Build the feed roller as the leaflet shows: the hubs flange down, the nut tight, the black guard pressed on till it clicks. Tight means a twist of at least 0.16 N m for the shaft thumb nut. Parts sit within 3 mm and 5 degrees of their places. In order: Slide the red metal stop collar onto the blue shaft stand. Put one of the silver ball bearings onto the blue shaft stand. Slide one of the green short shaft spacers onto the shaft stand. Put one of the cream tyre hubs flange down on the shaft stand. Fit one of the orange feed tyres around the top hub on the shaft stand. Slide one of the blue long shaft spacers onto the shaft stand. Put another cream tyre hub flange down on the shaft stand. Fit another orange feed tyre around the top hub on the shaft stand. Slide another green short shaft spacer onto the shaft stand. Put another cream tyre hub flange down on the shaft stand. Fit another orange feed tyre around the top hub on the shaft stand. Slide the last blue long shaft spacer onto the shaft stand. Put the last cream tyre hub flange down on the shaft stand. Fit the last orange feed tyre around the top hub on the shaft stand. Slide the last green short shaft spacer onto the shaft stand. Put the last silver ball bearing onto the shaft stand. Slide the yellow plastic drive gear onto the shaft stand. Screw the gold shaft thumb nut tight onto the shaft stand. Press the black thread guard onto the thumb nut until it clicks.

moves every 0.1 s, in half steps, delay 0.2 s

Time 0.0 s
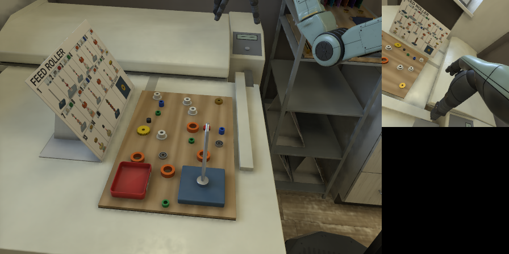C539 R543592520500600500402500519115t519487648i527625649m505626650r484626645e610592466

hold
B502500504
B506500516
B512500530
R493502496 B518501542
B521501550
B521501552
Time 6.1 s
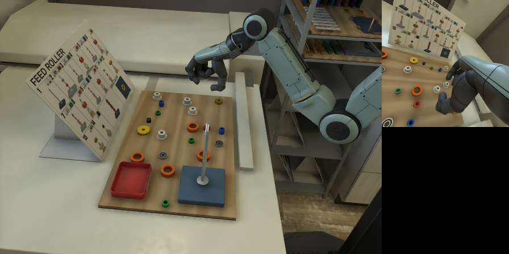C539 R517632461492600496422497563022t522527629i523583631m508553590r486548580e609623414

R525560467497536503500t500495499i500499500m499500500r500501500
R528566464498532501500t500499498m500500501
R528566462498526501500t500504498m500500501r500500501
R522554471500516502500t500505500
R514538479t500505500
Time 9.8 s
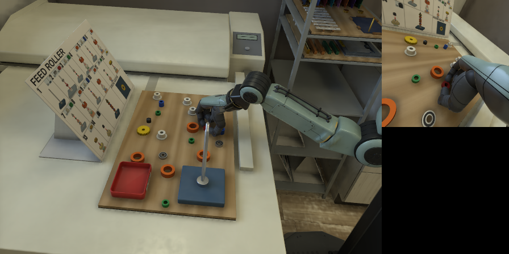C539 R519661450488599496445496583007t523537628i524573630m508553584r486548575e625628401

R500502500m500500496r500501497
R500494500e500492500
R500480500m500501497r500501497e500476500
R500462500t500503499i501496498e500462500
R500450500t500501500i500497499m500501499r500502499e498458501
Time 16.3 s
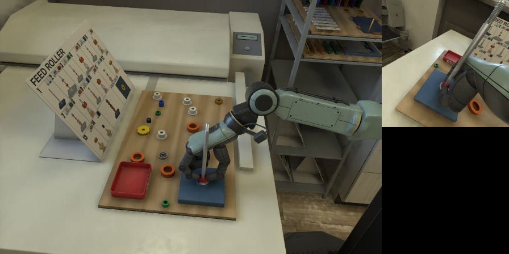C539 R514652388496596474400497502008t523537629i524573631m508554576r486551568e631604397

Rt500501500i500499500m500500499r500500499
Rt500499500i500500501
hold
Rt500499500i500501500
Rt500499500i500501499
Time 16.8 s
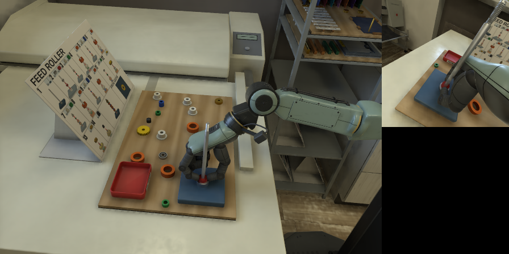C539 R514653388496596474400497502009t523536629i524574631m508554576r486551568e631604397

Rt500496500i499504499
Rt500493500i499508499m500499504r500499503
Rt500495500m500499508r500499506
Rt500499500m500498509r500497508
R501500502i500501500m500500507r500498508
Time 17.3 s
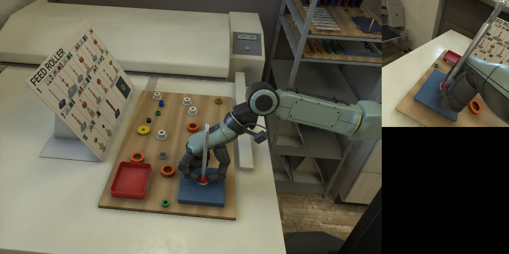C539 R514653388496596474400497502017t523530629i523580630m508553578r486550569e631604397

R501496519m500500506r500499506
R498492541
R482492561502504500500
R464496577506508500500r500500501
R443500578513512497500
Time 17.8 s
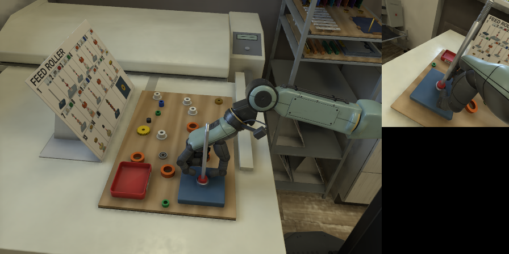C539 R513651394496596474400497503018t523530629i523582630m508552589r486548579e629604398

R430506573517514496500
R429506568517514498500
R436506562515512500500
R453504548
R467502533
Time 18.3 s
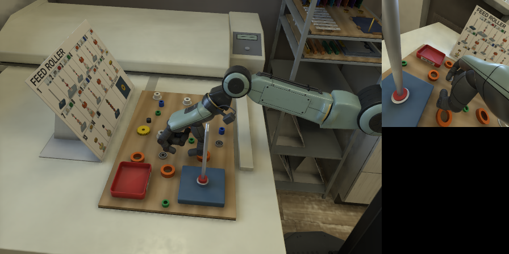C539 R496653414496599486401498513017t523531629i523582630m508552589r486548580e611601403

R483500516
hold
hold
hold
R492506492
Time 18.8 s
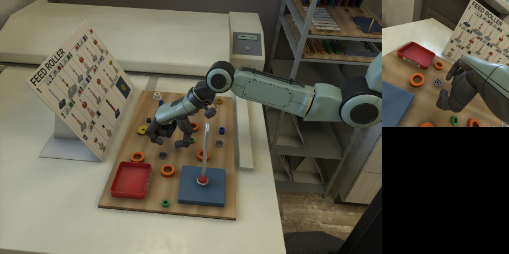C539 R490653420495599488401497515017t523531629i523582630m508552589r486548580e606599405

R483514485
R478516482
R478516480
R487520486
R497524495
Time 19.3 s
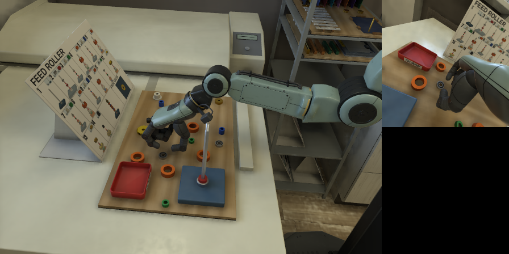C539 R486656417495599488401497515017t523531629i523582630m508552589r486548580e603598405

R502522500
R501518502
R500510500
hold
Rt499500500
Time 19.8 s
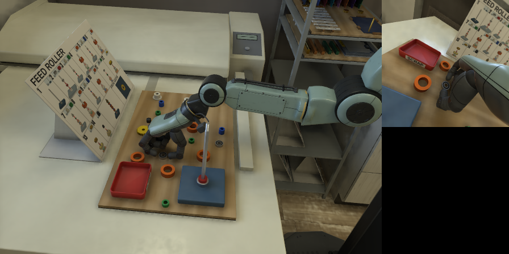C539 R485661416495599488401497515018t523530628i523582630m508552589r486548580e602598405

Rt500502500i500498500
Rt499505500i500495500
Rt500505500
Ri501495500
Ri500495500
Ri501495500
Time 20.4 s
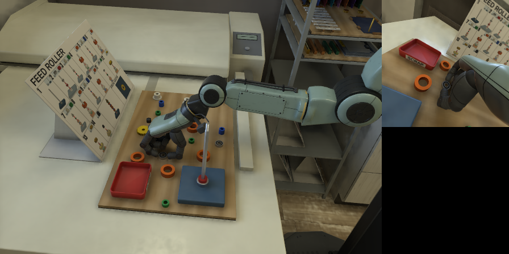C539 R485661416495599488401497515012t522534628i523577630m508552589r486548580e602598405

Rt500498500i500499500
Rt500501500i500499499m500500499r500500499
Rt500503499i500497498m500500497r500500497
Rt501505499i501495498m500500496r500500496
Rm500500496
Rt500505499i501494498m500500496r500500497
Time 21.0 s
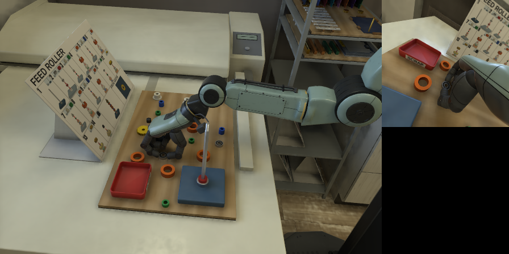C539 R485661416495599488401497515009t522535628i524575630m508552586r486548577e602598405

Ri501494498m500500496r500500497
Rm500500496r500500497
Rt500505498m500500496r500501497
R500500500m500500496r500501497
R500486500
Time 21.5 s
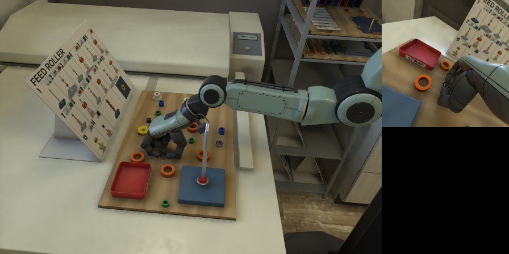C539 R485661416495599488401497515009t523536628i524574631m508552580r486549572e602598405

R500466500m500501497r500501497
R506440500
R517422496
R528412495500498500500m500501499r500502498
R533408494500496500500
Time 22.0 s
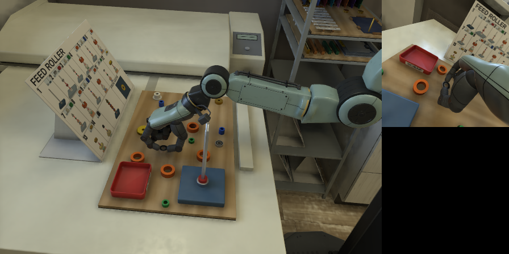C539 R488647415494599488401496515009t523536628i524574631m508553576r486550569e605599404

R532404496500494498500
R533406494500494498500
R533404494499494498500
R534404494499494498500
R533406492499494498500
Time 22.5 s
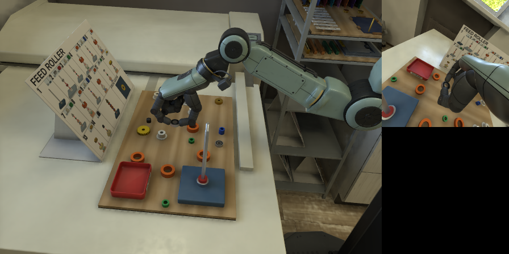C539 R496623414494599489401496511009t523536628i524575631m508554575r486552567e608600404

R535408484499492498500
R538418464499492498500
R539432444500494498500
R538456425500494498500
R533478411
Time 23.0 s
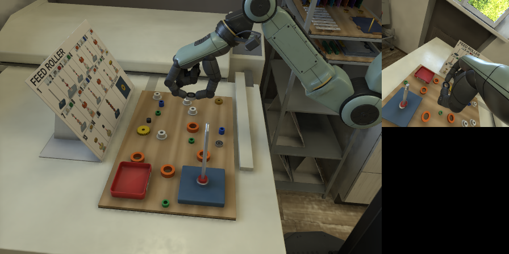C539 R507599405495599489400495505009t523536628i524575631m508554575r486552567e605599403

R528500416499496498500
R523518427
R513528458
R506530485
R500520498
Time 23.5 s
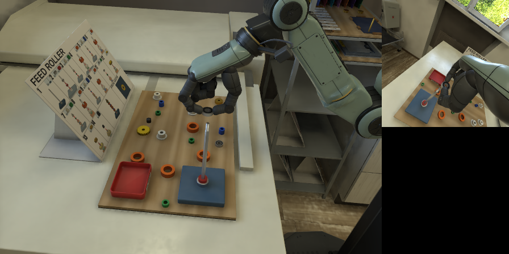C539 R514601388496599489400496502009t523536628i524575631m508554575r486552567e612601397

R500508500
hold
hold
hold
R498502500
R498512501
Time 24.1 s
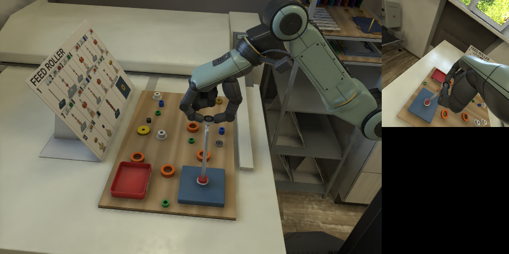C539 R514603387496599488400496502009t523536628i524575631m508554575r486552567e614601397

R500520500
R502524500498500500500
R502528500496500501500
R500532502492500500500
R500538502487500501500
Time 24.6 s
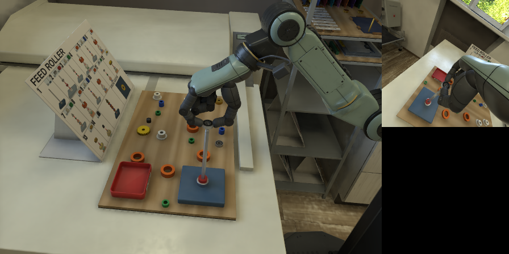C539 R514609387496599486400497502009t523536628i524575631m508554575r486552567e617602397

R500560502483500502500
R500586502483500502500
R500600500489500501500
R500606500
R500606500500500502500
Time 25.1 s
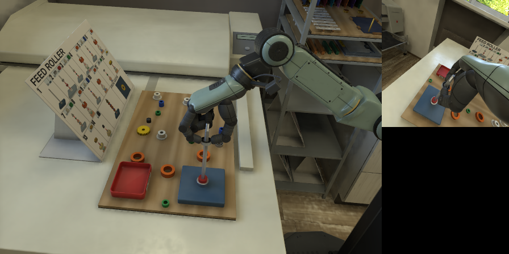C539 R514628387497596474400497502009t522536629i524575631m508554575r486552567e626604398

R502598500
R502572500
R500542500
R500518500
Rt501503498
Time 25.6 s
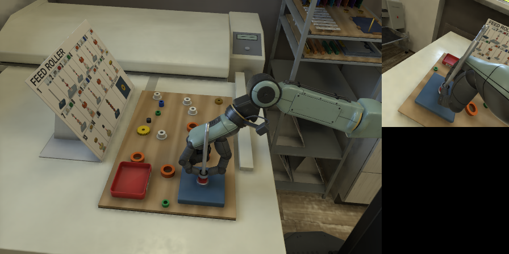C539 R514649387496596473400497502009t522536628i524574631m508554575r486552567e631604397

Rt500504498
hold
R498500500
hold
hold
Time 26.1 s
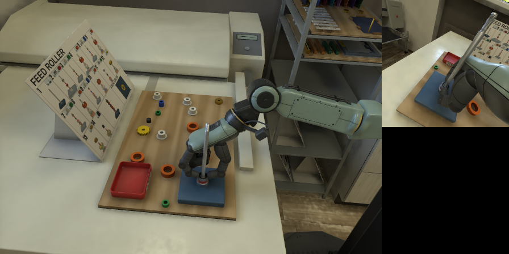C539 R514650387496596473400496502009t523536628i524574631m508554575r486552567e632604397

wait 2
Rt500502499i500498499
Rt500499500i500501500
hold
Ri500501500
Rt500498500i500502500
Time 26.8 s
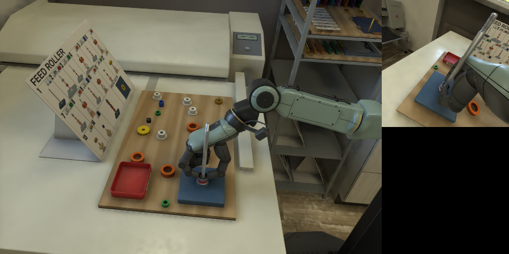C539 R513650387496596473400496502010t523535628i524575631m508554575r486552567e631604397

Rt500497500i500503500
Rt500493501i499507500m500499503r500499502
Rt500495501m500498508r500497507
Rt499498500m500498509r500497509
R501500502m500499509r500498508
R502498515m500500506r500499506
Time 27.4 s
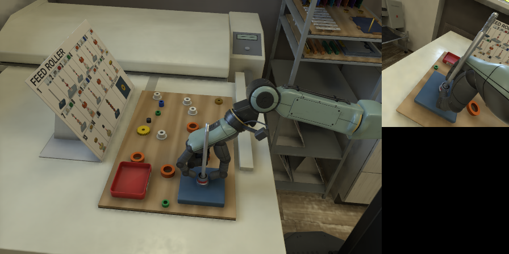C539 R513650387496596473400496502019t523529629i523582631m508552584r487549575e631604397

R504496534m500501504
R502496556m500501502r500500502
R500496579502500499500t500501500i500498499m500500502r500500501
R496500594504500499500t500504500i500496499m500500501
R493506599506500500500t500502500i500498499m499500500
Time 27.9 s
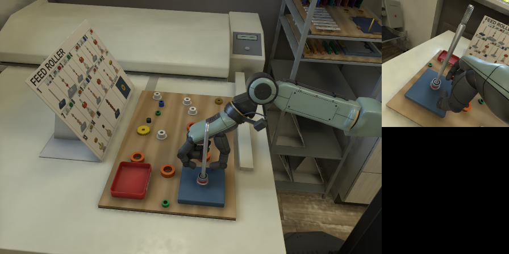C539 R514649399496596474400496502019t522530628i523582631m508552589r487548579e630604399

R492512601509500498500t500500501i500500501
R492512601509500498500t500501500i500499500
R494510594506500500500i500498500
R494508585506502500500t500500499i500499500m501500501
R495506567t500501500i500499500
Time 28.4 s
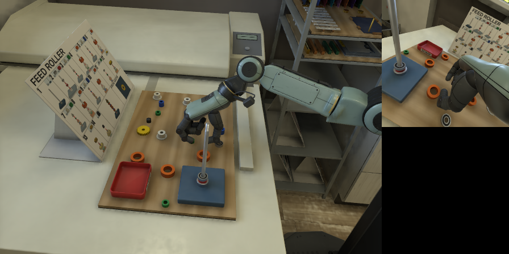C539 R511652427496598479400497501014t522533629i523580630m507552589r487548579e621603405

R497504545
R498502522
R500500508
hold
hold
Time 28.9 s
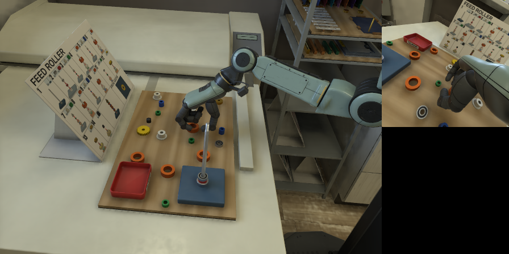C539 R510653438496598481400497502013t522533629i523579630m508552590r487548579e616601409

R492506490
R484512481
R481516479
R483518479
R489520487
R497524495
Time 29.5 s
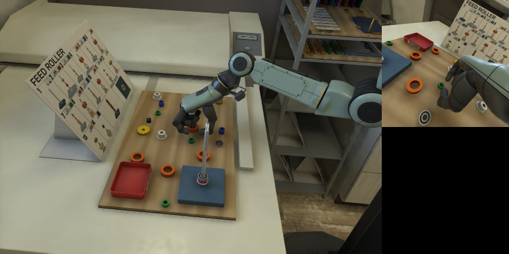C539 R507656434497598481400497502013t522533629i523579630m508552590r487548579e615601409

R500522500
R502518500
R500510500
hold
Rt500501500i500498500
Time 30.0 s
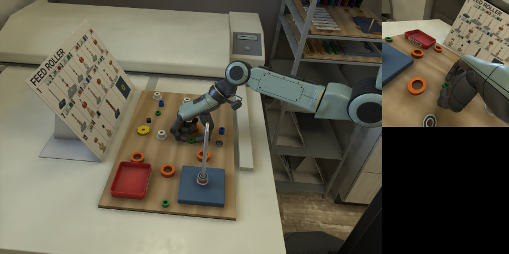C539 R506661433496598481400497502013t522533628i523579630m508552590r487548579e615601409

Rt500504500i501495500
hold
Rt500504500i501495500
Rt500503500i500495500
Rt500503500i500495500
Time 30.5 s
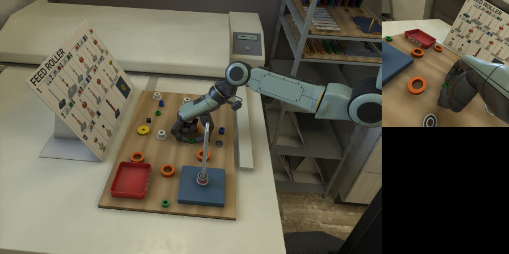C539 R506661433496598481400497503008t522536628i524574630m508552590r487548579e615601409

Ri500495500
Rt500500499i500499499m500500499
Rt501503498i501497497m500500497r500501497
Rt500506497i501495496m500499496r500500496
Rm500500496
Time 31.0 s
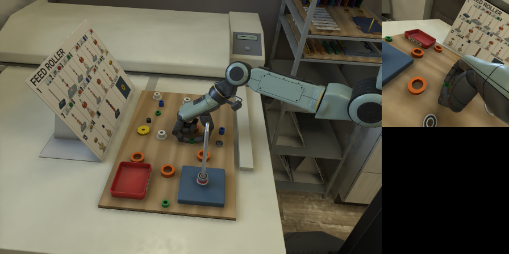C539 R506661433496598481400497503006t522537628i524570631m508552589r487548579e615601409

Rt500506499i501494498m500500496r500500497
Rt500504500i501495499m500500496r500500497
Rt500502500i501497499m500500496r500500497
Rm500500496r500501497
R500498500t500504499i501495498m500500496r500501497
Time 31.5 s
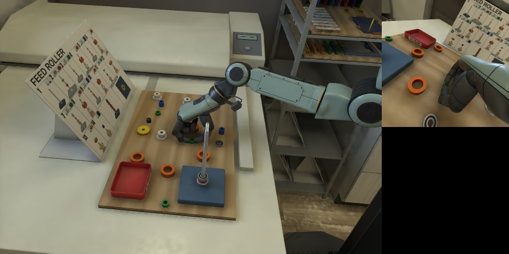C539 R506661433496598481400497502004t523538628i524570630m508552583r487548574e615601409

R500482500t500505498m500500496r500501497
R501462496t500502499i500497498m500501497r500501497
R503442480
R506426462m500501500r500501499
R506420446r500501500
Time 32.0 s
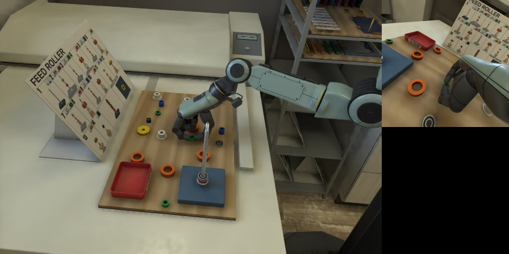C539 R507653431496598481400497503005t522538628i524570630m508553577r486550569e616601408

R506418437t500503499i501496499
R507418434t500504499i501495498m500500499r500501500
R507416434t500505499r500501499
R509416432t501506498i501494497
R509418432498498500500i501493497
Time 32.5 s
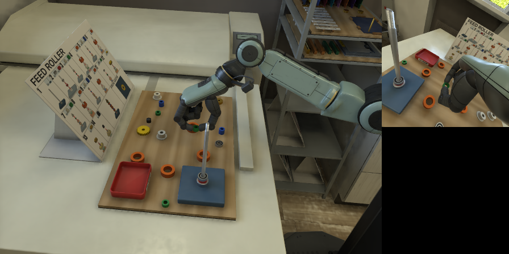C539 R509633417496598482400496503005t522538628i525570630m508554577r486551569e619602403

R507418434m500501499
R507416434t500507498i501492497
R507416432
R506422436
R506442444
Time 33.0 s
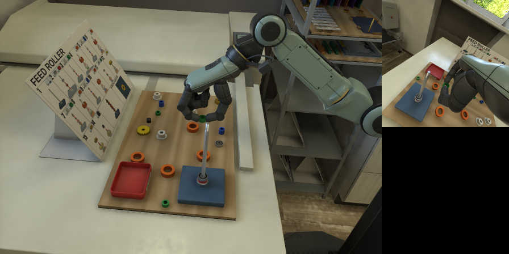C539 R512610398496598482400496503005t523538628i524570631m508554576r486552568e615602400

R503468455
R502500476
R500524492
R500522500t500506497i501493496
Rt500504498i501496497
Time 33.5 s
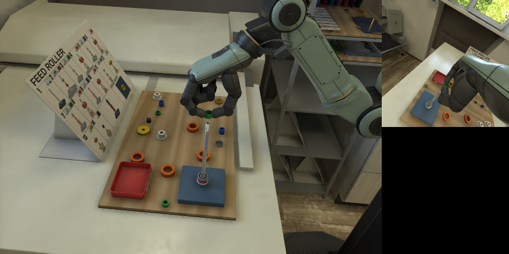C539 R513601387496598481400496502005t523538629i524570631m508554576r486552568e613601398

Rt500503499i501496498m500499501
Rm500499502r500499501
Rr500499502
R500500500m500500502
R500504502
